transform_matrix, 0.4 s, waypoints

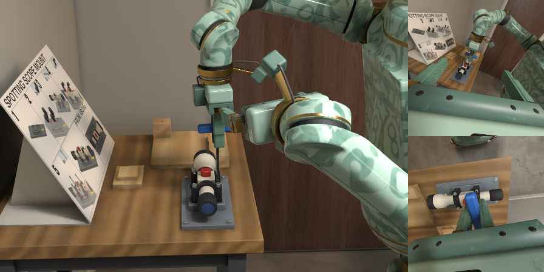R 454 -6 159, -3 0 -100, -10 99 0, 15. L 397 285 326, 19 -96 -18, -97 -21 10, 110. Base. Camera 510 1241 666, -2 -93 -37, -100 3 -1
right matrix: -0.994 -0.104 -0.029 0.454 -0.104 0.995 -0.004 -0.006 0.029 -0.001 -1.000 0.159; gripper: 0.015
left matrix: 0.138 -0.971 0.194 0.397 -0.155 -0.215 -0.964 0.285 0.978 0.103 -0.180 0.326; gripper: 0.110
base: 0.000 0.000 0.000

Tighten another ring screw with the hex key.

right matrix: -0.994 -0.101 -0.031 0.453 -0.101 0.995 -0.004 -0.006 0.031 -0.001 -1.000 0.153; gripper: 0.000
left matrix: 0.136 -0.971 0.196 0.396 -0.156 -0.217 -0.964 0.285 0.978 0.101 -0.181 0.327
